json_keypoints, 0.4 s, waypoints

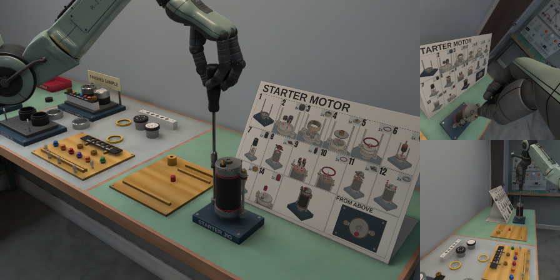R 674 144 324, 0 1 -100, 96 -26 0, 17, tips 21 44 149, 27 75 150, 6 86 150, -16 64 143. Base. Camera 764 -689 580, -10 90 -42, 99 11 -1
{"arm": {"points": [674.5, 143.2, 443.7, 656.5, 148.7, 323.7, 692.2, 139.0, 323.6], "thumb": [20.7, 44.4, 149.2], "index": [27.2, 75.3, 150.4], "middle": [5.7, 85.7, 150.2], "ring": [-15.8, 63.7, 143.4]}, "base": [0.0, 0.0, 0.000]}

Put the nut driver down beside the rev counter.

{"arm": {"points": [674.5, 143.2, 453.8, 664.6, 146.1, 333.8, 684.0, 141.1, 333.8], "thumb": [16.8, 57.5, 145.2], "index": [27.3, 72.5, 148.9], "middle": [3.9, 83.0, 148.7], "ring": [-16.0, 62.2, 143.3]}, "base": [-0.4, 0.0, -0.001]}
